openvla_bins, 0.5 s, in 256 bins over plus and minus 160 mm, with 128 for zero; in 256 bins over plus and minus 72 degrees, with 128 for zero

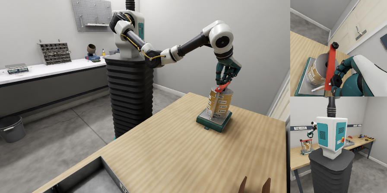R 368 -73 624, -1 89 45, 90 -20 40, 25, tips 14 28 124, 24 68 125, 7 68 125, -10 43 56, -22 42 51. Base. Camera 484, 0 -89 -45

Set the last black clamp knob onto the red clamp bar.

127 137 131 128 128 128 28 129 128 128 128 128 128 128 128 128 128 128 128 128 128 128 128 128 128
